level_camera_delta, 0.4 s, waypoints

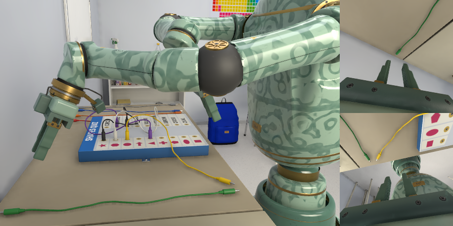R 114 196 714, 41 91 8, -17 -1 99, 30. L -271 234 556, -41 88 -24, 48 -1 -88, 30. Base. Camera 359, 0 26 97, 100 -1 0

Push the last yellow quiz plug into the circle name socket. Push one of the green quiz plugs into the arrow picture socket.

R511547472499544478500 L462561463491534528500 B500501500
